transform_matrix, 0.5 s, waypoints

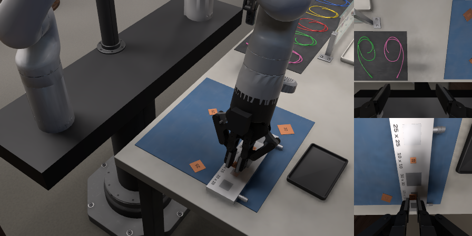R 527 -269 52, -1 -26 -97, 100 -3 -1, 14. L 373 103 145, 0 0 -100, 0 -100 0, 85. Camera 711 -723 604, -42 59 -69, 82 58 0
right matrix: 0.025 1.000 -0.013 0.527 0.966 -0.027 -0.258 -0.269 -0.258 -0.006 -0.966 0.052; gripper: 0.014
left matrix: 1.000 0.001 0.001 0.373 0.001 -1.000 0.000 0.103 0.001 0.000 -1.000 0.145; gripper: 0.085

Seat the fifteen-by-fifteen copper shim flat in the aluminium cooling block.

right matrix: -0.014 1.000 0.002 0.531 0.966 0.014 -0.258 -0.278 -0.258 -0.001 -0.966 0.038; gripper: 0.013
